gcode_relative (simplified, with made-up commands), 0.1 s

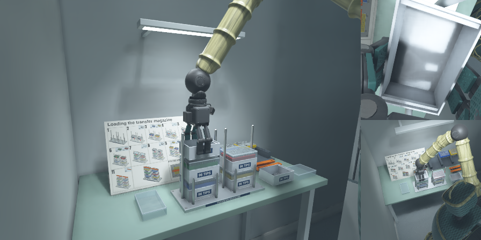R 622 -158 199, 0 -1 -100, -91 41 0, 81. Base. Camera 216 389 423, 65 -74 -18, -75 -66 0

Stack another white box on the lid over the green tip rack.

G91 G1 X-0.3 Y0.0 Z-3.6 A0.0 B0.0 C0.0 S69.3
